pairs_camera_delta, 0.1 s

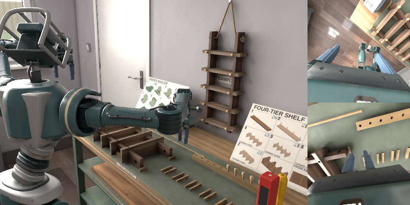R 131 170 1240, 0 96 28, 62 22 -76, 28. L -498 -145 1509, 0 96 28, 88 14 -46, 110. Base. Camera 643, 0 -96 -28

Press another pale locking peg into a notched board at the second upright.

R: position x=+0 y=+0 z=+0 rotation rx=+0.1 ry=+0.0 rz=+0.0 | L: position x=+0 y=+0 z=-1 rotation rx=+0.1 ry=+0.0 rz=+0.0 | base forward=-19 left=-30 turn_left=+0.0
